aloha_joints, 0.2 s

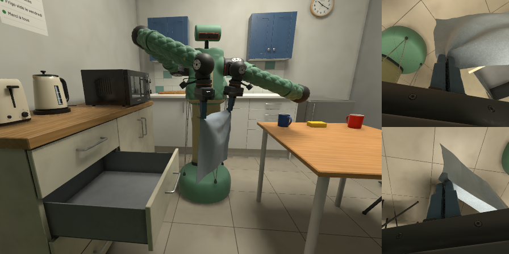R joints 106 15 -122 77 114 -68 -59, 896 10 932, -3 1 -100, -93 -37 3, 2. L joints 58 45 -59 120 80 -101 110, 650 151 931, -5 -14 -99, 67 -74 7, 3. Torso joints 651. Camera 1649 35 1066, -97 -10 -24, -10 99 0
[1.020, 0.791, -1.022, 2.099, 1.394, -1.755, 1.915, 0.02, 1.850, 0.256, -2.133, 1.351, 1.996, -1.181, -1.023, 0.02, 0.651]

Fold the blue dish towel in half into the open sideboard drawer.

[1.026, 0.763, -1.025, 2.090, 1.395, -1.759, 1.946, 0.05, 1.862, 0.261, -2.150, 1.352, 1.994, -1.177, -1.044, 0.04, 0.651]
